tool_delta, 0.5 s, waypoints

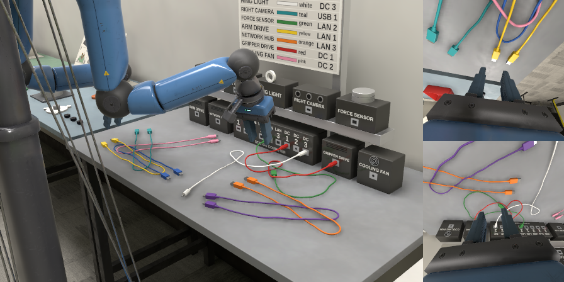R 104 478 1191, 19 94 28, -84 1 54, 34. L -385 579 1643, -29 91 31, -73 0 -69, 34. Base. Camera 654, -2 38 93, 100 5 0

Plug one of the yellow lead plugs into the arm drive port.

R500500500 L534500548504500506500 B500500500
